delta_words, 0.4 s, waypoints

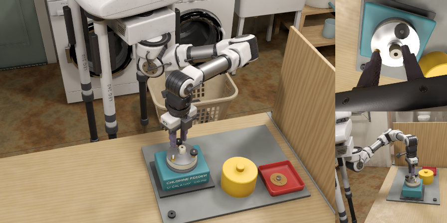R 31 932 958, 0 100 0, 75 1 66, 34. Base. Camera 1110, 0 65 76, 100 0 0

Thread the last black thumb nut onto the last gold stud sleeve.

R left 9 down 11 near 93 ccw 37 B500499500
